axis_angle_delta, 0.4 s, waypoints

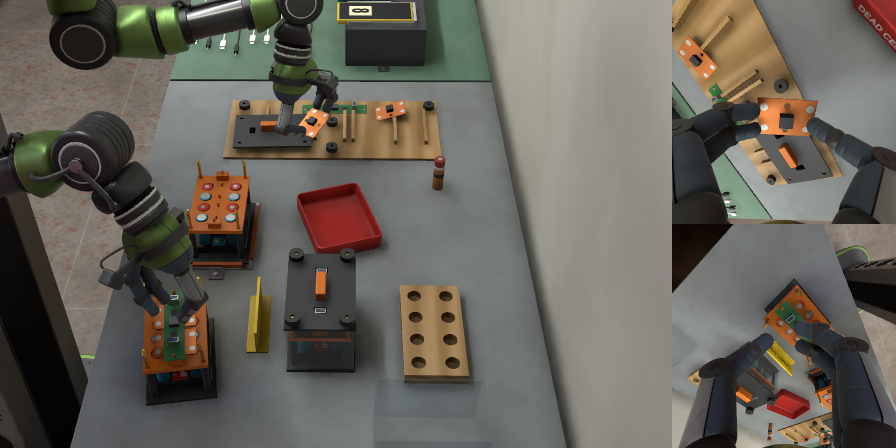R 338 -221 172, 0 0 -100, -94 34 0, 23, tips 0 -20 145, 12 19 147, -12 20 147. L 410 317 78, 21 22 -95, -42 -86 -30, 45, tips 0 31 129, 12 -31 130, -12 -31 131. Base. Camera 685 -898 1004, -14 71 -69, 98 19 0

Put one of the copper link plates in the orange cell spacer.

right position: 0.0 0.0 0.0; gripper: 2.3; thumb: 0.0 0.0 0.0; index: 0.0 0.1 0.0; middle: 0.0 0.1 0.0
left position: 2.6 -5.6 1.6; rotation: 0.31 -0.11 -0.95 47.2; gripper: 3.0; thumb: 0.0 -0.4 -0.1; index: 0.0 0.2 -0.1; middle: 0.0 0.5 -0.2
base: 0.0 0.0 0.0
